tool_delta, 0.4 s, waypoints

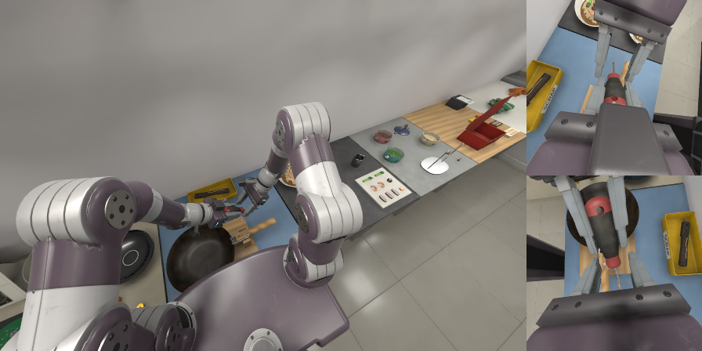R -82 636 328, -57 77 -29, -50 -5 86, 50. L -112 618 306, 61 68 41, 57 -2 -82, 33. Base. Camera 893, 0 79 61, 100 0 0

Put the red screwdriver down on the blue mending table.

R500500509500501500458 L500500500500500500491 B500500500
